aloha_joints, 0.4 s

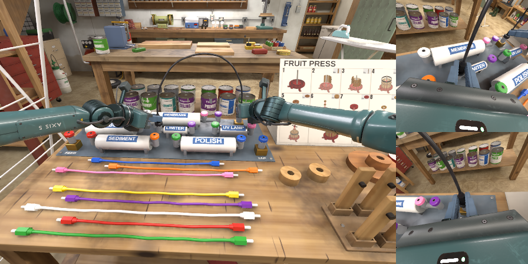R joints 93 26 -107 64 -137 24 64, 764 -142 87, 88 23 -42, 25 -97 -1, 16. L joints 95 44 -108 81 -87 14 4, 686 170 88, 73 -51 -45, -57 -82 1, 16. Torso joints 215. Base. Head 2 33. Camera 115 4 403, 84 3 -55, 3 -100 0
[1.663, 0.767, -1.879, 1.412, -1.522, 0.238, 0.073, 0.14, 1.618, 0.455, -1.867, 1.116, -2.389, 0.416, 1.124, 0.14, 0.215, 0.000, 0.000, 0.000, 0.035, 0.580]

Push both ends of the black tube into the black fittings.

[1.658, 0.764, -1.871, 1.406, -1.505, 0.242, 0.054, 0.00, 1.617, 0.438, -1.911, 1.096, -2.363, 0.411, 1.132, 0.00, 0.214, 0.000, 0.000, 0.000, 0.035, 0.580]
